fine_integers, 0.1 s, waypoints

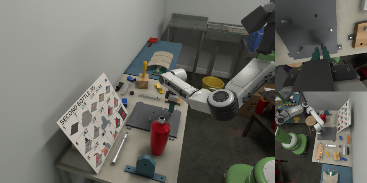R 721 17 67, 1 0 -100, -1 -100 0, 14. Base. Camera 687 931 797, 21 -80 -57, -96 -29 4
72147,1706,6724,31411,-104,88,1446,0,0,0

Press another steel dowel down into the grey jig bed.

72157,1896,7095,31406,-12,5,1446,4,43,5
